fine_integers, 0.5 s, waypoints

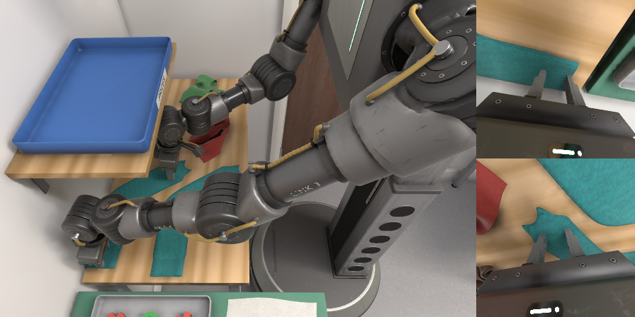R 527 -40 777, 14 0 -99, 0 100 0, 37. L 668 224 778, 21 0 -98, 0 100 0, 37. Base. Camera 293 516 1557, 3 -61 -79, -100 -2 -2
52730,-4005,77690,2,29998,42,3700,66835,22384,77763,-24,29349,-27,3700,0,0,0

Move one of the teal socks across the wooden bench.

52723,-4074,76815,-1,30077,30,3399,67366,22302,76854,-25,29329,-33,3602,12,0,0
